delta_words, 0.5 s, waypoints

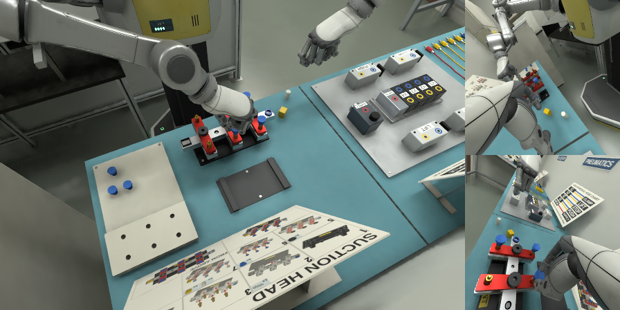R 7 524 393, 1 100 2, 100 -1 -9, 7, tips 16 34 133, 17 67 135, 7 48 68, -11 47 60. L 233 491 596, 0 100 0, 90 0 43, 28, tips 15 -20 122, 16 -82 123, 7 -47 80, -11 -43 71. Base. Camera 642, 0 86 51, 100 0 0

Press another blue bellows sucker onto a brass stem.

R up 3 near 1 open 2t500499500i500501500m500499500r500499500 L right 0 open 1t500501500i500500500m500500500r500500500 B500500500
